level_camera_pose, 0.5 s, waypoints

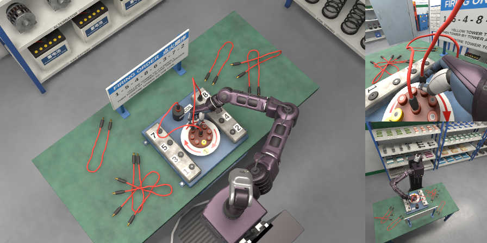R 64 1599 627, -22 72 -66, -95 0 32, 3, tips 13 28 104, 13 50 106, 6 38 53, -9 35 47, -18 35 42. Base. Camera 1744, 1 93 38, 100 -1 0
R516900407478572434405500532003t500500500i500500500m500500500r500500500l500500500 B500500500

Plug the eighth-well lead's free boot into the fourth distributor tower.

R516903407478572434405500532000t504529486i506472485m500499500
